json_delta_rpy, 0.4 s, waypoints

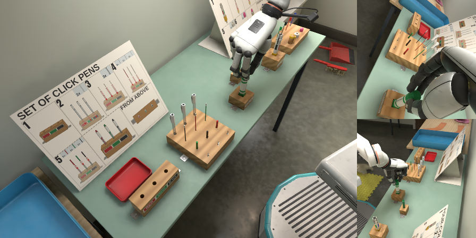R 545 236 148, 2 1 -100, -15 99 0, 14, tips 22 47 176, 34 80 178, 9 85 178, -15 61 80, -31 59 72. Camera 55 743 733, 57 -26 -78, -47 -88 -5

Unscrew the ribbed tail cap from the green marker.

{"arm": {"position": {"x": 1.1, "y": 0.6, "z": -0.9}, "rotation": {"roll": -0.2, "pitch": 0.9, "yaw": 36.6}, "grip": 0.00, "thumb": {"thumb_x": 0.6, "thumb_y": 8.0, "thumb_z": -2.4}, "index": {"index_x": -1.0, "index_y": -4.3, "index_z": -1.4}, "middle": {"middle_x": -0.1, "middle_y": -3.1, "middle_z": -1.5}, "ring": {"ring_x": -0.2, "ring_y": 0.1, "ring_z": 0.0}, "little": {"little_x": 0.6, "little_y": -0.1, "little_z": 0.0}}}
